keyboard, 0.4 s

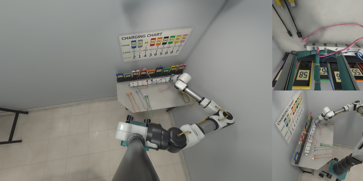R 374 1006 516, -7 90 43, -94 -21 27, 1, tips 0 -9 198, 6 6 199, -3 2 197. Base. Camera 1080, -1 93 36, 100 1 0

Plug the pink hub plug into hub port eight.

> a9 k5 q28 l6 x1 thumb 0 3 -1 index -3 -2 -2 middle 3 -2 -2
